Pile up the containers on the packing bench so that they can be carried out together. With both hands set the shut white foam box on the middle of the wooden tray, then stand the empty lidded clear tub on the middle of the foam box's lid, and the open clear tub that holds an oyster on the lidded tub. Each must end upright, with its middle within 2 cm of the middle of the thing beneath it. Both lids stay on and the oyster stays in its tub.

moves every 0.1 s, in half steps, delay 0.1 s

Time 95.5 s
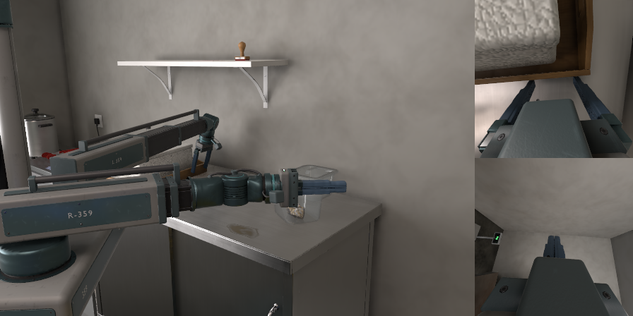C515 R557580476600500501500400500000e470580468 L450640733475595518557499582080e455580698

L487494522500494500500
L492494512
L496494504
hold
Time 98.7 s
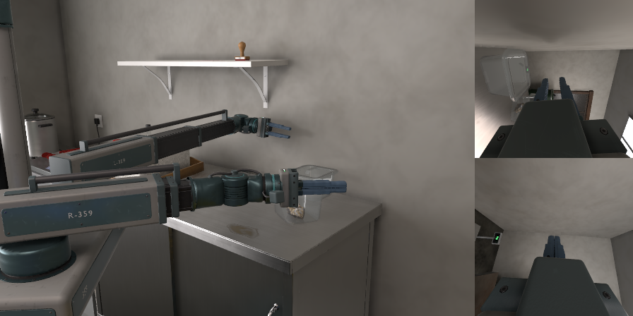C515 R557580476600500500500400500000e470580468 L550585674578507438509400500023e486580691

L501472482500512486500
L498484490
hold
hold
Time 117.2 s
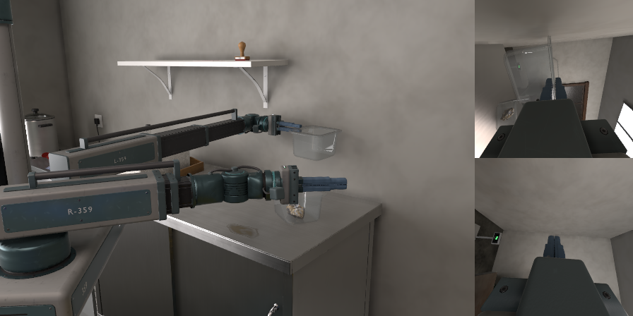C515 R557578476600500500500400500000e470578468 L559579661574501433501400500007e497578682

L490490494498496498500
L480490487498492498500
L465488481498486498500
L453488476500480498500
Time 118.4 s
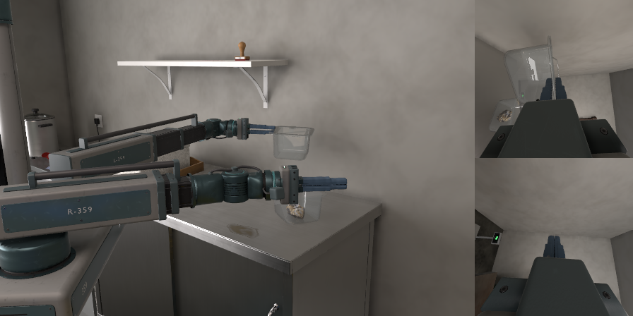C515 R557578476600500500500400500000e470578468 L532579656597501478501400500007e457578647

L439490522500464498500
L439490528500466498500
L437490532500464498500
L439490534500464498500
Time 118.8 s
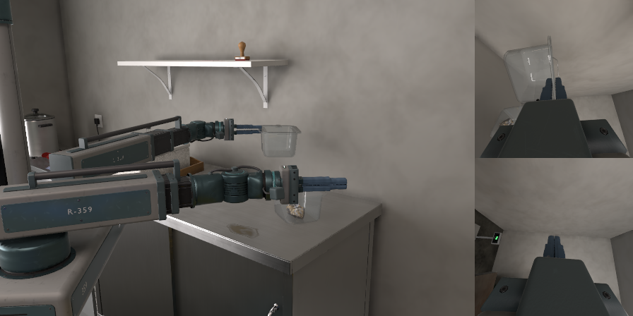C515 R557578476600500500500400500000e470578468 L519579661600501506501400501007e444578635

L435490538502464496500
L433490542502466496500
L431490544500464496500
L429490544500464498500
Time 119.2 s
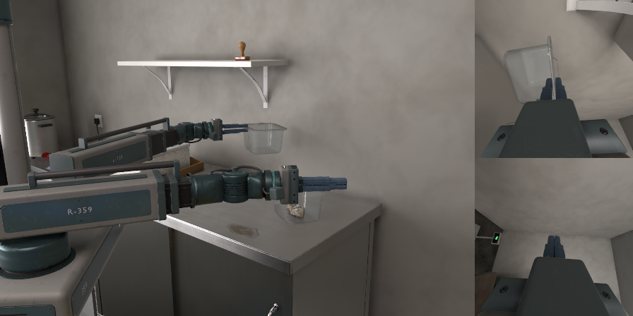C515 R557578476600500500500400500000e470578468 L505579671594501533501400500007e434578627

L426490546502464498500
L424490546502464498500
L422490545502464498500
L418490545502466498500
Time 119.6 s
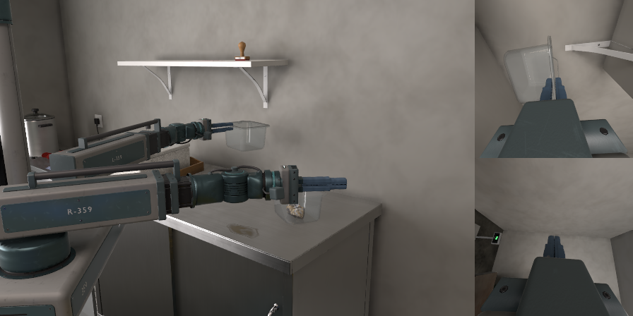C515 R557578476600500500500400500000e470578468 L489579682581501559501400501007e428578621

L414490545502464498500
L413490543502464498500
L411490541502464498500
L409492539502464498500
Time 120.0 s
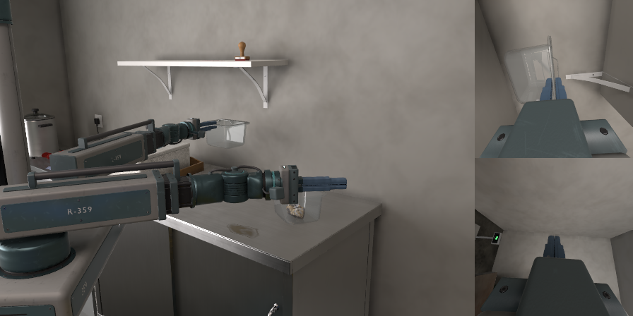C515 R557578476600500501500400500000e470578468 L471579693562501579501400500007e423578619

L409492535502464498500
L409490531502466498500
L429492522502474498500
L450496514500482498500
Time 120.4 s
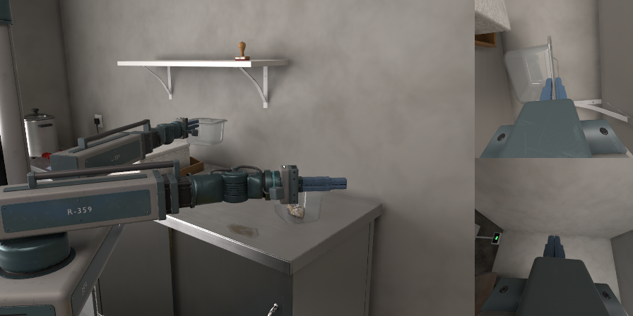C515 R557578476600500501500400500000e470578468 L451579701538500593500400500007e419578619

L460494509500486498500
L458494509500486500500
L454494508502484500500
L436492512502476500500
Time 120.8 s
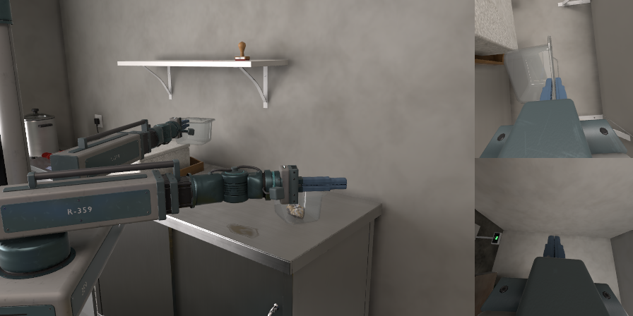C515 R557578476600500500500400500000e470578468 L441579705526500597500400501007e417578620

L414492513502468500500
L404490511502464500500
L402490507504464498500
L402490503504464498500
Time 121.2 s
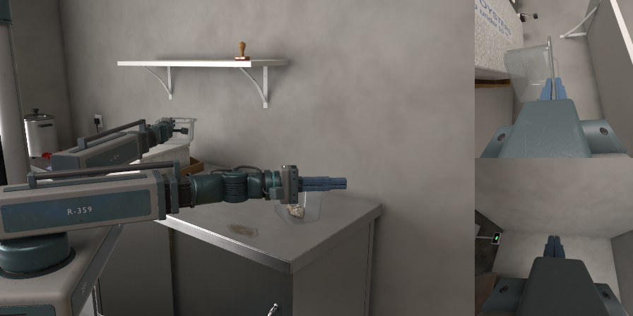C515 R557578476600500501500400500000e470578468 L424579708503501600500400501007e415578621

L408490497502466500500
L422490493502472500500
L438490492502478500500
L458490493502484500500
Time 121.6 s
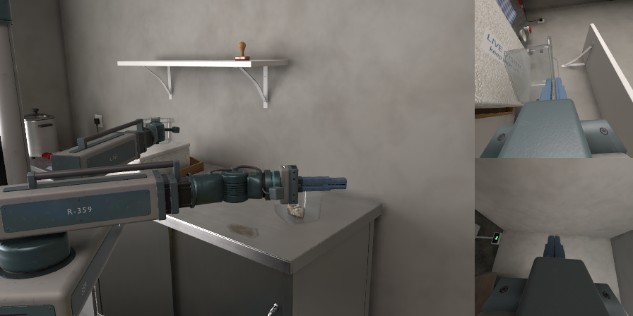C515 R557578476600500501500400500000e470578468 L404579709477501597499400501007e412578623

L476490495502490500500
L488490496
hold
hold
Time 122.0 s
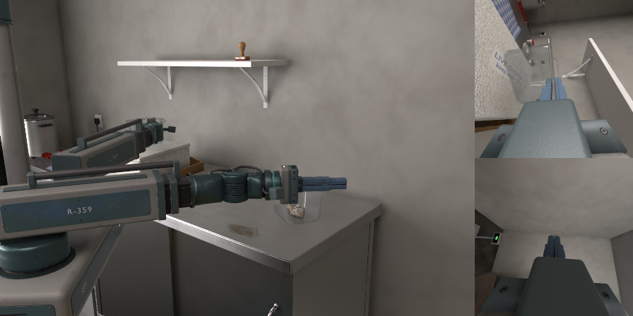C515 R557578476600500500500400500000e470578468 L398579708469501595499400501007e411578624

hold
hold
hold
hold
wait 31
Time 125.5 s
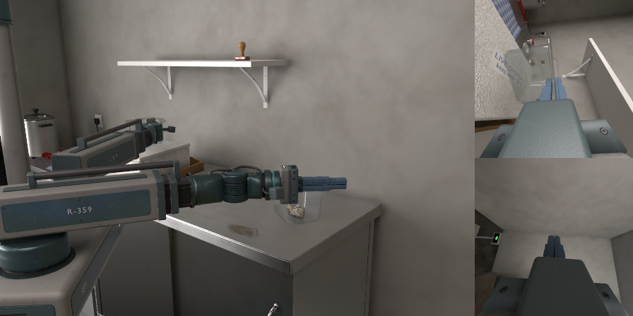C515 R557578476600500500500400500000e470578468 L398579708469501595499400501007e411578624

hold
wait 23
R498506496e500508500 L500498498e500508500
R498520496e500522500 L500512498e500522500
R498530498e500532500 L500522496e500532500
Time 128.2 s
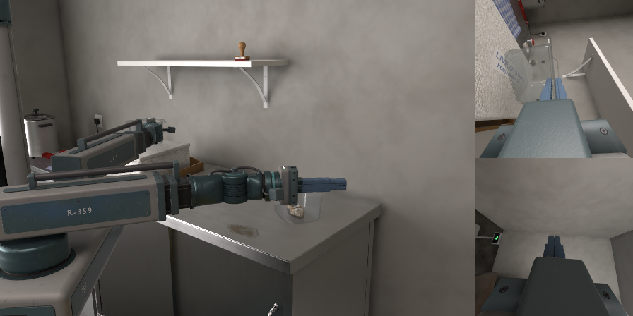C515 R557579476600500500500400500000e470578468 L398580708469501595499400501007e411578624

R500528498e500530500 L498520496e500530500
Re500516500 Le500516500
L498496498
hold
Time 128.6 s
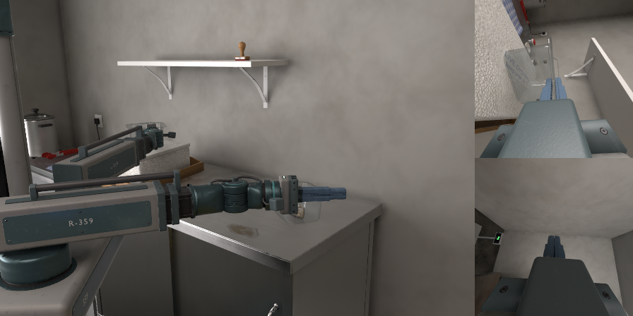C515 R557584476600500500500400500000e470584468 L398584708469500595499400500006e411584624

hold
hold
hold
hold
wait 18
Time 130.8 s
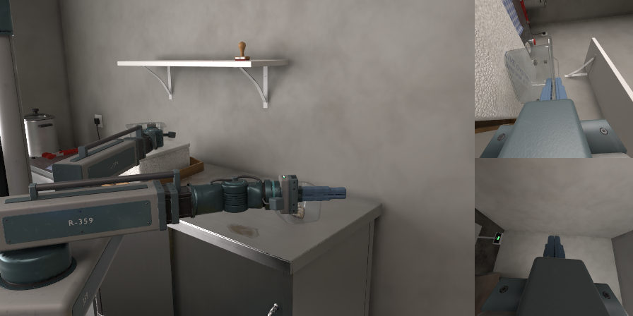C515 R557584476600500501500400500000e470584468 L398584708469501595499400500006e411584624

hold
hold
hold
hold
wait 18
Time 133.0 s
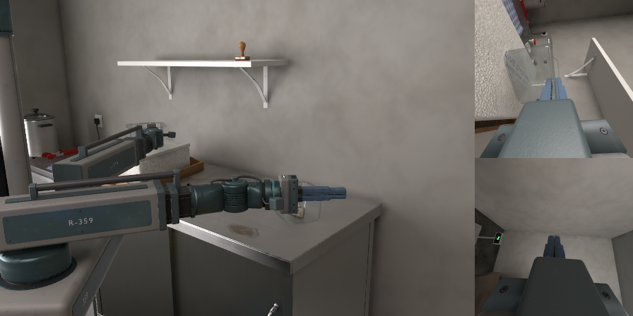C515 R557584476600500501500400500000e470584468 L398584708469501595499400500006e411584624

hold
hold
hold
hold
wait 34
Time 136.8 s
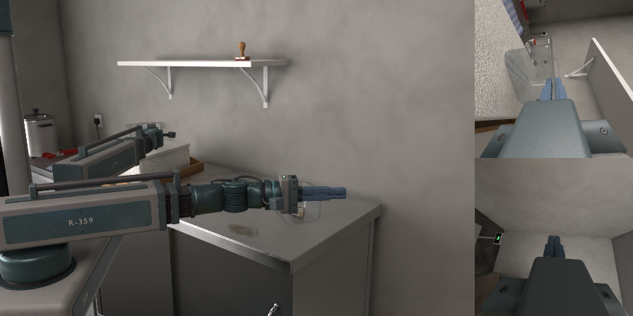C515 R557584476600500501500400500000e470584468 L398584708469501595499400500006e411584624

L500494498502500500516
hold
hold
hold
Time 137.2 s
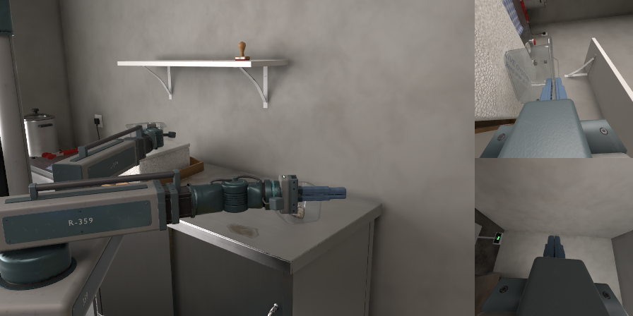C515 R557584476600500501500400500000e470584468 L398584708469501595499400500006e411584624

hold
hold
L498496498
hold
hold
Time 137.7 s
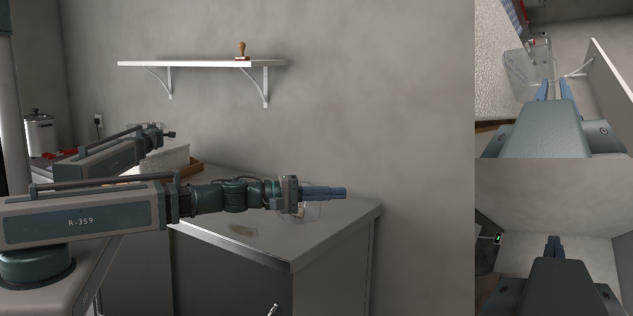C515 R557584476600500501500400500000e470584468 L398584708469500595499400500022e411584624

hold
hold
L498496496
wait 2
L500496496
L502496488
L507496478
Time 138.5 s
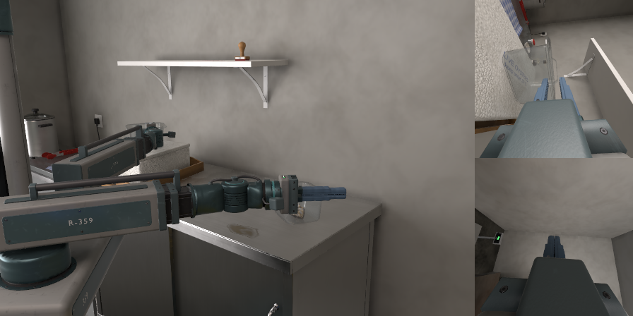C515 R557584476600500501500400500000e470584468 L398584708469500595499400499022e411584623

L517498465
L530498449
L548496434500502500500
L567496424
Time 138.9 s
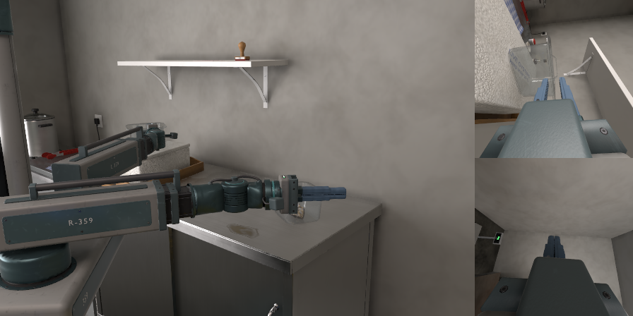C515 R557584476600500500500400500000e470584468 L402584701469500595499400500022e413584617

L583496423500502500500
L595496423500502500500
L599496423
L601498423500498500500
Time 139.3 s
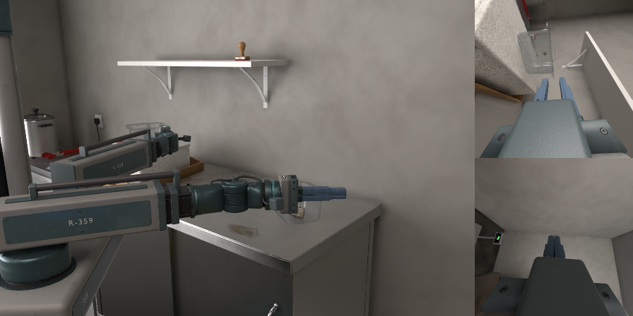C515 R557584476600500500500400500000e470584468 L419584684471500596499400499022e425584601

L599498421500496500500
L597496421500494500500
R498498498 L595496419502492500500
L595498419500490500500
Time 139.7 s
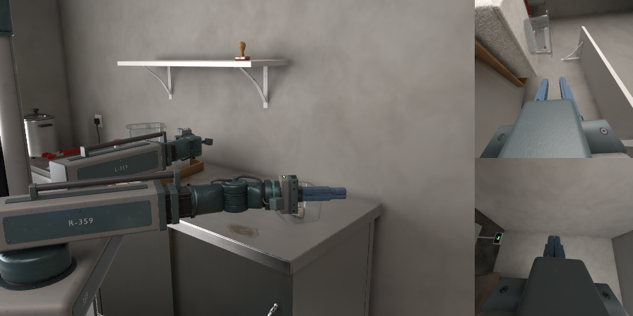C515 R557584476600500500500400500000e470584468 L441584666468500595500400500022e443584588

L595498419500492500500
L595498421500492500500
L595498421502494500500
L597498423502496500500
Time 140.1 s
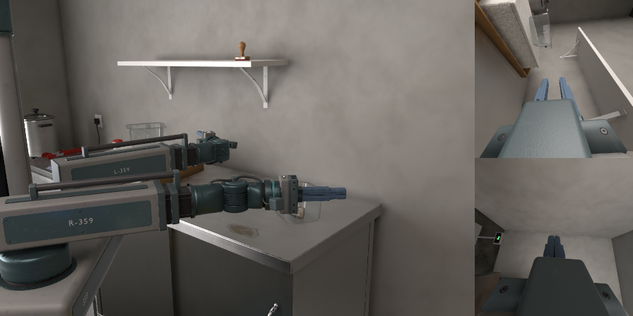C515 R557584476600500500500400500000e470584468 L461584648462500593500400500022e463584576

L599498423502496500500
L601498423
L601498423
L599498423
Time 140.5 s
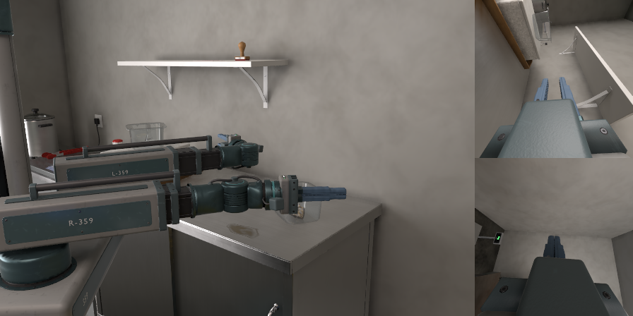C515 R557584475600500500500400500000e470584468 L483584630460500592500400500022e484584564

L599498423500502500500
L601498423500504500500
L599498421500504500500
L597498421500506500500
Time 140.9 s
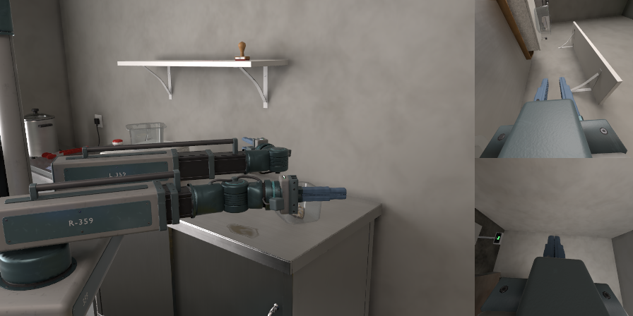C515 R557584475600500500500400500000e470584468 L505584613462500592500400500022e504584550

L597498421502506498500
L595496419502506498500
L593496417500508500500
L593498415500510502500
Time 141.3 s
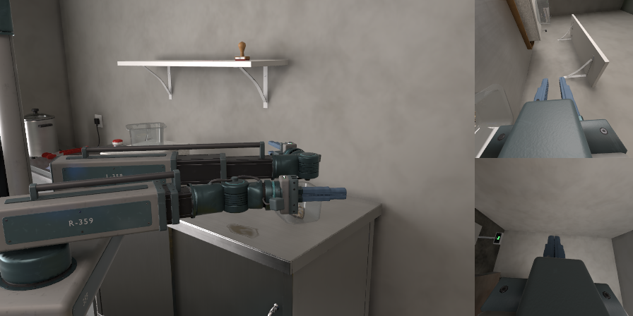C515 R557584475600500500500400500000e470584468 L527584595465500594499400499022e522584535

L591498413500510500500
L585498417500508500500
L573496424500508500500
L560496438500506500500
